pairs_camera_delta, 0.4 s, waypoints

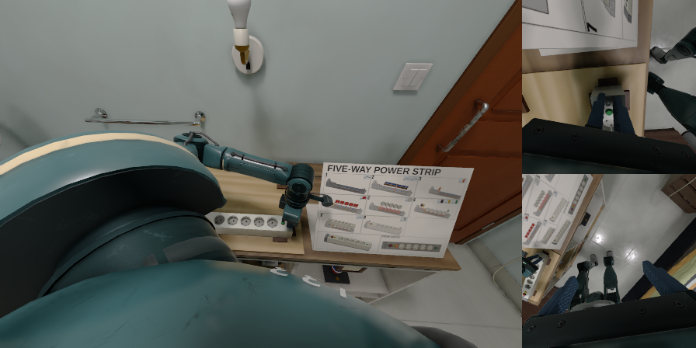R 381 113 118, 0 71 70, 68 52 -52, 110. L 101 160 584, 0 71 70, -37 65 -66, 15. Base. Head 47 45. Camera 600, 0 -71 -70

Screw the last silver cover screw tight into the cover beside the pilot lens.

R: position x=+0 y=+0 z=+0 | L: position x=-2 y=-4 z=+4 rotation rx=+0.0 ry=-39.4 rz=-38.9 | base forward=+0 left=+0 turn_left=+0.0
